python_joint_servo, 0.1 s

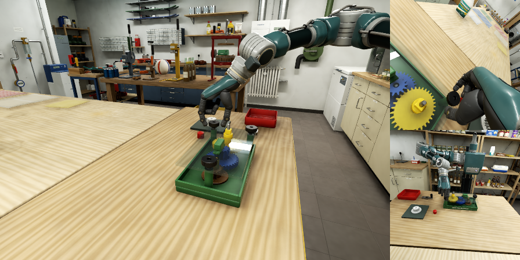R joints 119 62 -124 114 73 -49 45, 545 -208 89, -1 0 -100, 97 23 -1, 23, tips 15 21 124, 15 73 125, 6 43 74, -10 40 66, -21 39 60. Torso joints 655. Base. Camera 383 331 290, 35 -86 -37, -93 -38 -1
arm.servo_j([2.079, 1.086, -2.159, 1.988, 1.280, -0.859, 0.794])
arm.gripper.move(0.023)
arm.move_thumb(0.015, 0.021, 0.124)
arm.move_index(0.015, 0.073, 0.125)
arm.move_middle(0.006, 0.043, 0.074)
arm.move_ring(-0.010, 0.040, 0.066)
arm.move_little(-0.021, 0.039, 0.060)
torso.move(0.655)
base.move(0.000, 0.000, 0.000)

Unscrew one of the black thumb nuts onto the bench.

arm.servo_j([1.961, 1.039, -2.007, 2.040, 1.074, -1.150, 1.290])
arm.move_middle(0.006, 0.044, 0.075)
arm.move_ring(-0.010, 0.040, 0.065)
torso.move(0.654)
